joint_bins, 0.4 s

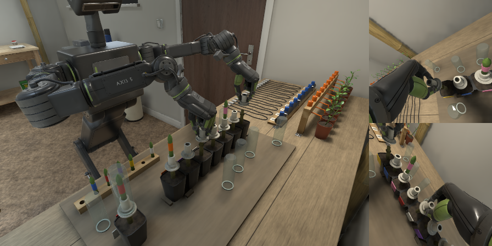R joints 95 21 -83 87 72 -69 39, 561 7 174, 0 0 -100, 87 50 0, 5, tips 16 32 124, 15 60 126, 7 45 62, -10 43 56, -22 41 51. L joints 99 52 -85 99 65 -84 61, 561 270 196, 0 0 -100, -97 -25 0, 6, tips 16 -32 124, 16 -60 126, 7 -45 63, -10 -42 56, -22 -42 51. Torso joints 396. Base. Camera 880 -413 520, -59 63 -51, 74 67 -3

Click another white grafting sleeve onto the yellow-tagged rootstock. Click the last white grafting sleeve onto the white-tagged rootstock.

128 128 128 128 128 128 128 0 128 128 128 128 128 128 128 128 128 128 128 128 128 128 128 121 130 126 131 122 133 132 0 128 128 128 128 128 128 128 128 128 128 128 128 128 128 128 128 128 128 128
